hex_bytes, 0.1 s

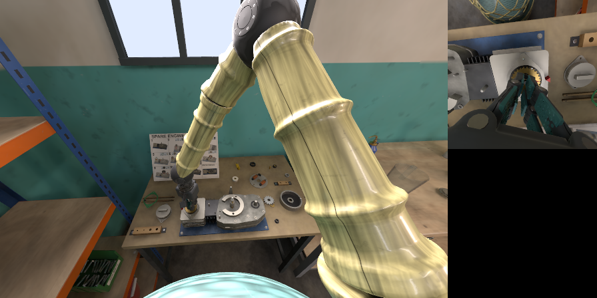R -154 649 407, 1 100 7, -95 -1 32, 7. Camera 1575, 0 61 79, 100 0 0

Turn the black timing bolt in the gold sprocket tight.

8077C880081D803ADCFFB
